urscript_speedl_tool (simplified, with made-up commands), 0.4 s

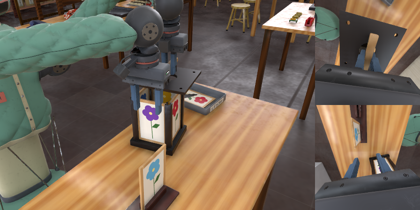R -35 378 615, 0 100 -1, -92 0 39, 51. L 30 376 844, 1 100 1, 91 -1 -41, 16. Camera 657, -1 52 86, 100 2 0

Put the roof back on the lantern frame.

right: speedl(in_tool([-0.001, 0.000, 0.000, 0.00, 0.00, 0.00]), a=5)
right: rq_move(136)
left: speedl(in_tool([-0.041, -0.069, 0.036, 0.02, 0.00, -0.06]), a=5)
left: rq_move(255)
